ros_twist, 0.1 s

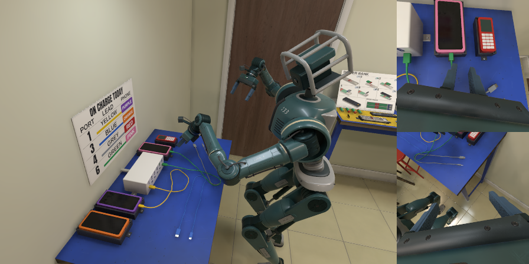R 338 -254 259, 37 44 -82, 77 -64 0, 110. L 597 72 82, 56 -14 -81, -23 -97 0, 26. Base. Camera 289 1053 782, 18 -83 -52, -97 -24 4

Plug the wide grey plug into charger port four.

right_twist: {linear: {x: 0.000, y: 0.000, z: 0.000}, angular: {x: 0.00, y: 0.00, z: 0.00}}
right_gripper: {position: 0.110}
left_twist: {linear: {x: -0.052, y: -0.065, z: -0.005}, angular: {x: -0.02, y: -0.02, z: -0.71}}
left_gripper: {position: 0.026}
cmd_vel: {linear: {x: 0.000, y: 0.000}, angular: {z: 0.00}}
